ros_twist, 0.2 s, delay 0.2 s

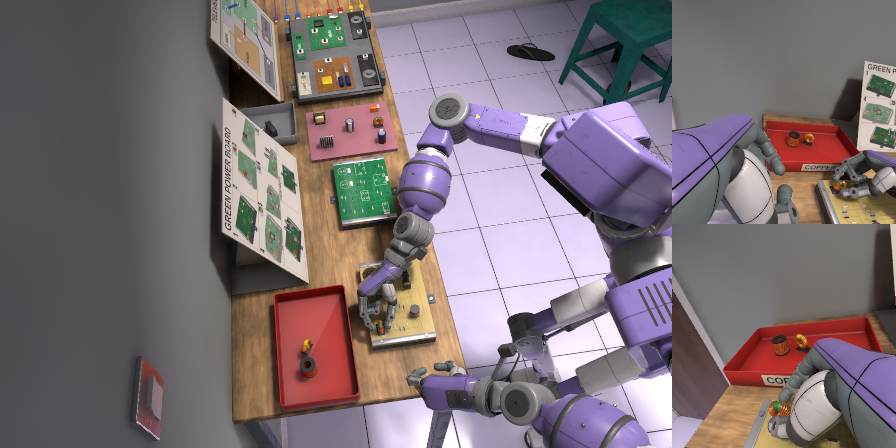R 555 0 50, -1 73 -68, 100 0 0, 8, tips 15 31 124, 15 64 125, 7 44 74, -10 40 66. L 484 155 157, 10 -69 -72, -99 -14 0, 5, tips 17 -33 107, 18 -61 108, 6 -44 74, -10 -40 66. Base. Camera 625 542 1197, 0 -59 -81, -99 12 -8

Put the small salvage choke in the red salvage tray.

right_twist: {linear: {x: 0.000, y: 0.000, z: 0.000}, angular: {x: 0.00, y: 0.00, z: 0.00}}
right_gripper: {position: 0.000}
right_thumb: {thumb_x: 0.000, thumb_y: -0.002, thumb_z: 0.001}
right_index: {index_x: 0.005, index_y: -0.016, index_z: 0.000}
right_middle: {middle_x: 0.000, middle_y: 0.000, middle_z: 0.000}
right_ring: {ring_x: 0.000, ring_y: 0.000, ring_z: 0.000}
left_twist: {linear: {x: 0.000, y: 0.000, z: 0.000}, angular: {x: 0.00, y: 0.00, z: 0.00}}
left_gripper: {position: 0.005}
left_thumb: {thumb_x: 0.000, thumb_y: 0.000, thumb_z: 0.000}
left_index: {index_x: 0.000, index_y: 0.000, index_z: 0.000}
left_middle: {middle_x: 0.000, middle_y: 0.000, middle_z: 0.000}
left_ring: {ring_x: 0.000, ring_y: 0.000, ring_z: 0.000}
cmd_vel: {linear: {x: 0.000, y: 0.000}, angular: {z: 0.00}}
